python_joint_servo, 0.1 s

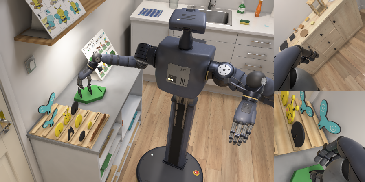R joints -47 19 75 109 63 -67 -17, 127 -644 146, 1 0 -100, 82 -57 1, 21, tips 15 29 124, 21 65 125, 4 65 126, -12 66 122, -28 68 110. L joints 56 79 -17 125 83 -98 38, 422 358 457, 0 0 -100, -100 0 0, 96, tips 15 12 123, 21 -106 124, 4 -106 125, -13 -107 122, -28 -104 102. Torso joints 790. Base. Camera 1286 347 1223, -71 -36 -60, -46 89 2
right.servo_j([-0.825, 0.333, 1.304, 1.909, 1.096, -1.171, -0.291])
right.gripper.move(0.021)
right.move_thumb(0.015, 0.029, 0.124)
right.move_index(0.021, 0.065, 0.125)
right.move_middle(0.004, 0.065, 0.126)
right.move_ring(-0.012, 0.066, 0.122)
right.move_little(-0.028, 0.068, 0.110)
left.servo_j([0.980, 1.374, -0.300, 2.185, 1.440, -1.710, 0.667])
left.gripper.move(0.096)
left.move_thumb(0.015, 0.012, 0.123)
left.move_index(0.021, -0.106, 0.124)
left.move_middle(0.004, -0.106, 0.125)
left.move_ring(-0.013, -0.107, 0.122)
left.move_little(-0.028, -0.104, 0.102)
torso.move(0.790)
base.move(0.000, 0.000, 0.000)

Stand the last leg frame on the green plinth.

right.servo_j([-0.724, 0.349, 1.192, 2.011, 0.854, -1.209, -0.019])
right.gripper.move(0.022)
right.move_ring(-0.012, 0.065, 0.122)
right.move_little(-0.028, 0.067, 0.110)
left.servo_j([0.971, 1.380, -0.298, 2.187, 1.441, -1.701, 0.667])
torso.move(0.791)
